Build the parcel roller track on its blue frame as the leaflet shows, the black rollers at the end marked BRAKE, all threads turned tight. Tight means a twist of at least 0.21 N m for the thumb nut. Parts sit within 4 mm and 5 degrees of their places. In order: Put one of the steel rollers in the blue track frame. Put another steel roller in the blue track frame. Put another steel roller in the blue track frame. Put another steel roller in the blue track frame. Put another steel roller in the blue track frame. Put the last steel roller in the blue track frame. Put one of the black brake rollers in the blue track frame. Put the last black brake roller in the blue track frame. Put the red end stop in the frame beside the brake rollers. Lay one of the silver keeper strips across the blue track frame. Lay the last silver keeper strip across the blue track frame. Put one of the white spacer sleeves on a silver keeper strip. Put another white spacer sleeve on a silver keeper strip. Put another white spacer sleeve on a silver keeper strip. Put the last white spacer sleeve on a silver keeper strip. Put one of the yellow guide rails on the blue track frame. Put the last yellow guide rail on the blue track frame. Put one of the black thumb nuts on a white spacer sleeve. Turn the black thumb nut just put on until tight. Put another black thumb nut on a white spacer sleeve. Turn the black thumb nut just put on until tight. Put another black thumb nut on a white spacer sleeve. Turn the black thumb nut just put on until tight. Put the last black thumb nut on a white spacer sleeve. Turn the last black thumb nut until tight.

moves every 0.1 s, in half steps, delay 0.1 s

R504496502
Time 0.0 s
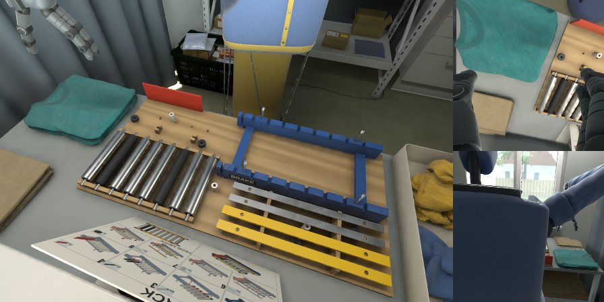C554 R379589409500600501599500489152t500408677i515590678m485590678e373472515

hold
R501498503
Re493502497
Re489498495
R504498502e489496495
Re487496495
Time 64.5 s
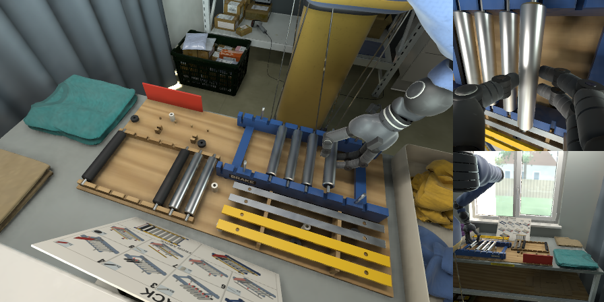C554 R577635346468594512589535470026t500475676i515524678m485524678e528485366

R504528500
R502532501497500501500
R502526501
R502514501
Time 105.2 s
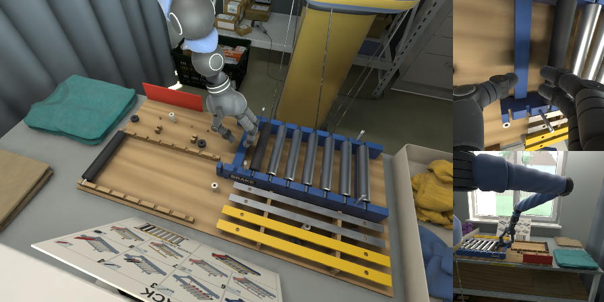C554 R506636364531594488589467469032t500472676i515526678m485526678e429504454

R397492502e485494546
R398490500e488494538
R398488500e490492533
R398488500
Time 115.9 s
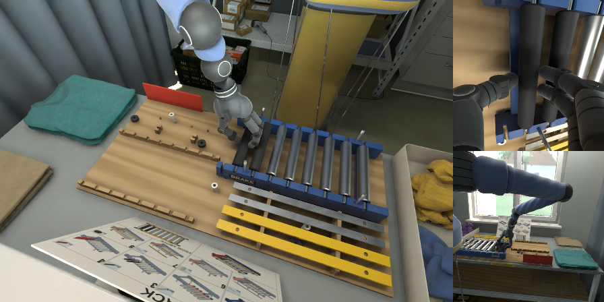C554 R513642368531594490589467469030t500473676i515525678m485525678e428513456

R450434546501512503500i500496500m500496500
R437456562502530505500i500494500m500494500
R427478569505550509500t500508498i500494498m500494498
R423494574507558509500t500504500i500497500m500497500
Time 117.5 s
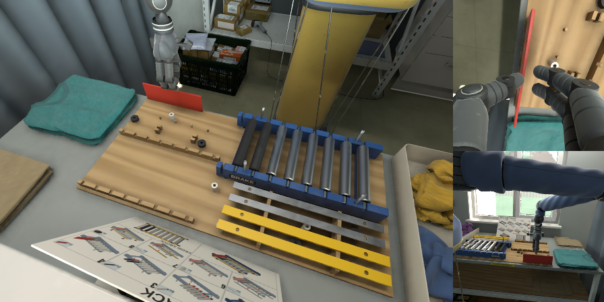C554 R450629425499600494472494404014t500481676i515517678m485517678e423507527

hold
R502496501501500503500
hold
R504500502
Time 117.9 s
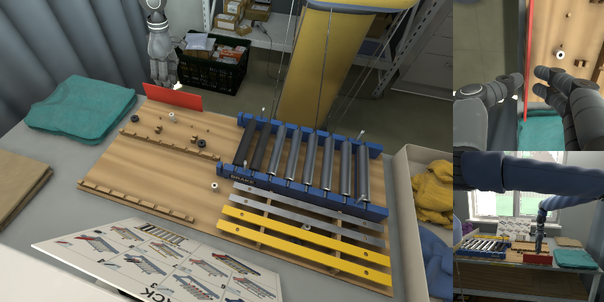C554 R448629426498600496467496406014t500481677i515517678m485517678e423507527

R501514503
R497526501
R499532502
R502534501
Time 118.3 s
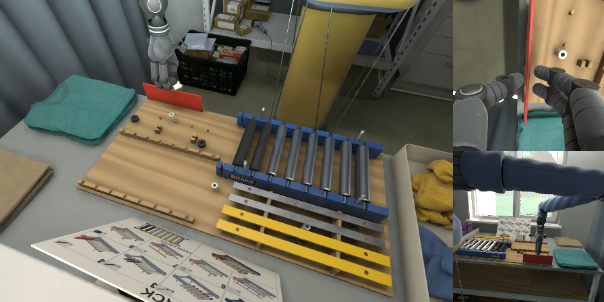C554 R447633426498600496468496405014t500481677i515517678m485517678e422508525

R502532501
R504526502
R504512502
hold
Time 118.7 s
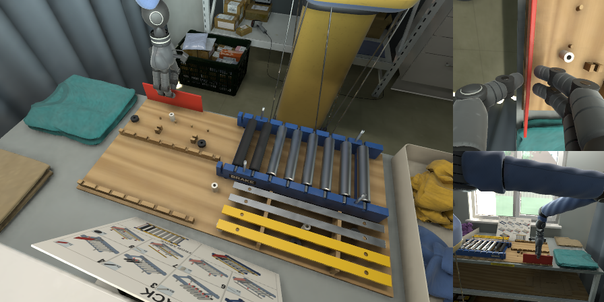C554 R447640426498600496468496406014t500481677i515517678m485518678e422508523

hold
Rt500504500i500496500m500495500
Rt500505500i500495500
Rt500505500i500495500m500494500
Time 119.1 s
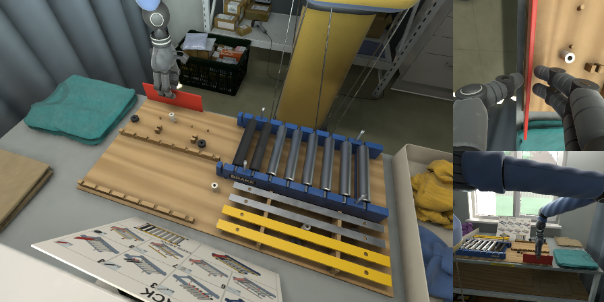C554 R447641426498600496468496406011t500483677i515516678m485516678e422508523

Rt500505500i500494500m500494500
Rt500505500i500495500m500494500
Rt500501500i500499500m500498500
Rt500508496i500494497m500493497
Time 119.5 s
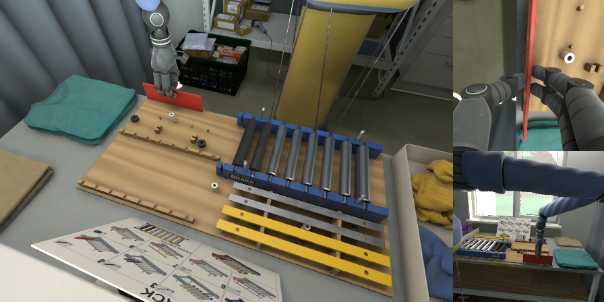C554 R447640426498600496468496405003t500486677i515511679m485511679e422508523

Rt500516492i500488494m500487494
Rt500522488i500483491m500483491
Ri500484492
Ri500483493m500483492
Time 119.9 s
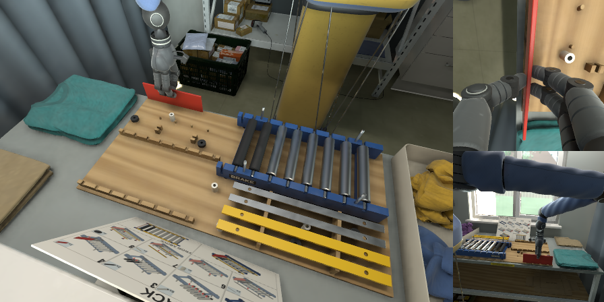C554 R447641426498600496468496405000t500488676i515510678m485510678e422508523

Rt500521490
hold
R504494502
R504476500
R509452495
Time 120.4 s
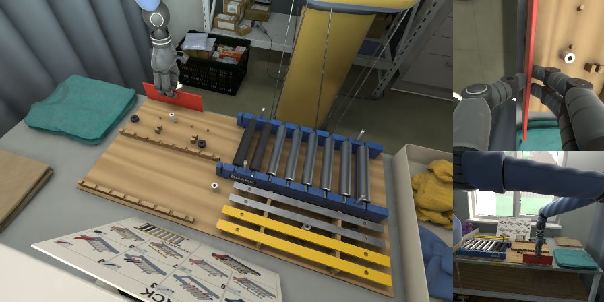C554 R447640426498600496468496406000t500488676i515510678m485510678e422508523

R521428485500498500500
R533414473500496500500
R543428464502484501500
R547450457502474501500
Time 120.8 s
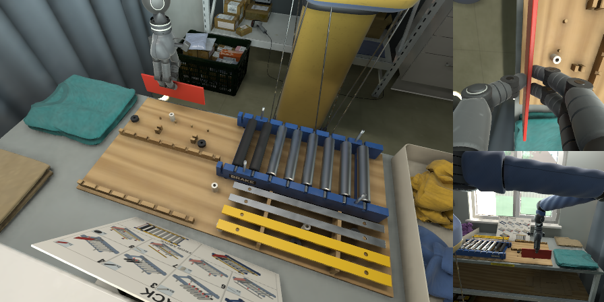C554 R452625421498600495471495405000t500488676i515510678m485510678e422507520

R547476457502468501500
R545490460500464500500
R544496462500464500500
R543496464500464500500
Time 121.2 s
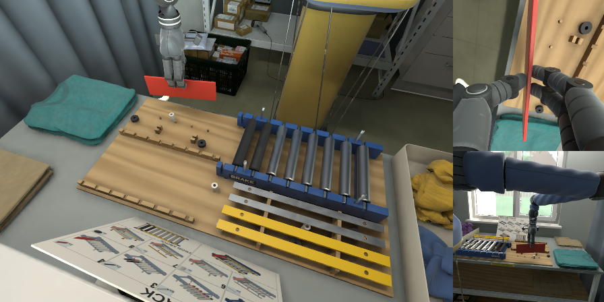C554 R461621413499600496492496400000t500488676i515510678m485510678e421507511

R543496464501464498500
R543496464501464498500
R543496464500464500500
R543496464499464502500
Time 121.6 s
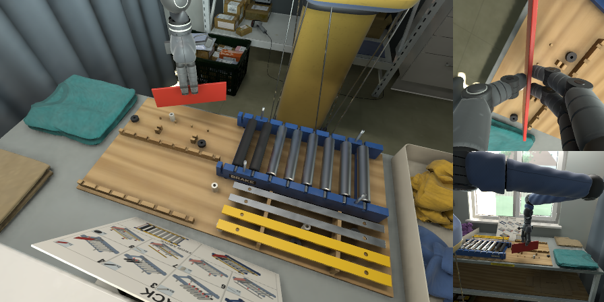C554 R471621403501600496524496403000t500488676i515510678m485510678e421508495

R544496462500464500500
R542494461500464500500
R542494463500464500500
R543496464500466500500
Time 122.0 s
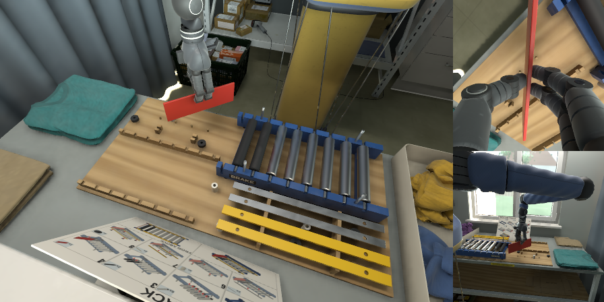C554 R479621396502600497547496412000t500488676i515510678m485510678e422509485

R543496464500466500500
R543496464500464500500
R544496462498464499500
R544496462498464499500
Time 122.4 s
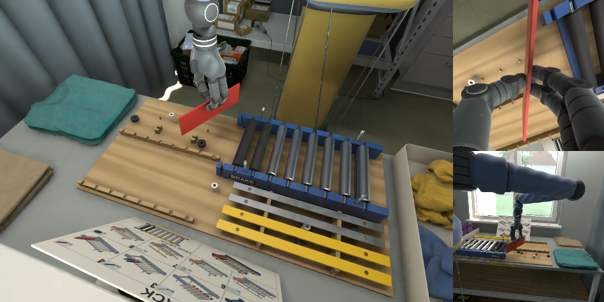C554 R488621387503600498569496428000t500488676i515510678m485510678e424510472

R543494464499464502500
R543494464499464502500
R542496463500464500500
R541498465500468500500
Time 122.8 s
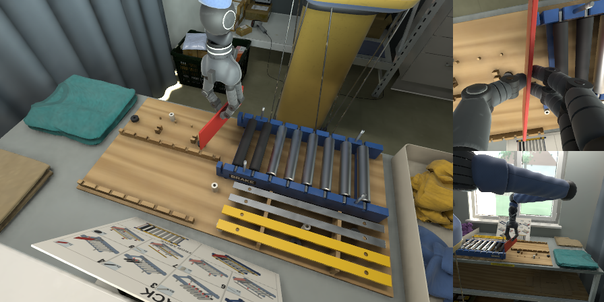C554 R497620378503600498587496450000t500488676i515510678m485510678e427511459

R537506470500478500500
R529512478500488500500
R515508489500494500500
R507500499
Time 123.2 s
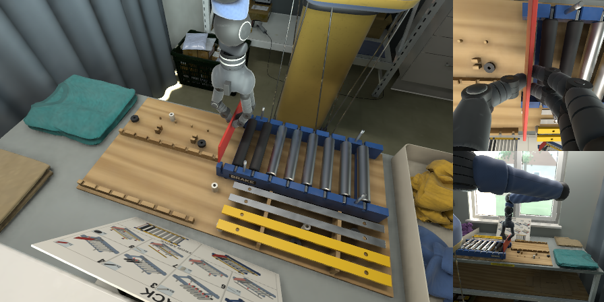C554 R505622371504600499594496467000t500488676i515510678m485510678e431513448

hold
hold
R502500501499500497500
R500502500e496494509
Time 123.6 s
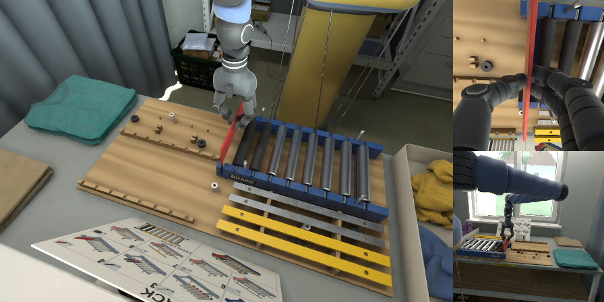C554 R505623371504600499595496468000t500488676i515510678m485510678e432513447

R500502500500500496500e497486507
R503502499498500495500e496488509
R502508501e497498507
R501512503e498504506
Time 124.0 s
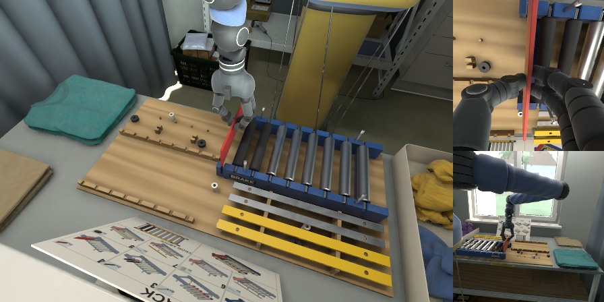C554 R505625370507600498594493468000t500488676i515510678m485510678e431511449

R502518501
R502520501
R503524503
R504526502
